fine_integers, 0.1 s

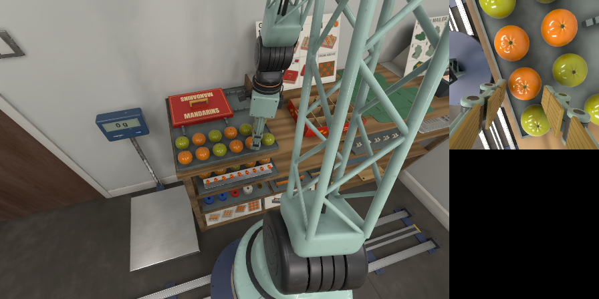R 414 -200 61, 0 0 -100, 76 -65 0, 62. Camera 45 171 640, 52 -32 -79, -52 -86 0
41420,-19969,6086,-28539,-13130,-12,6218

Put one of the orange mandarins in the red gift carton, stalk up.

41333,-19920,5586,-28565,-13143,-61,6215
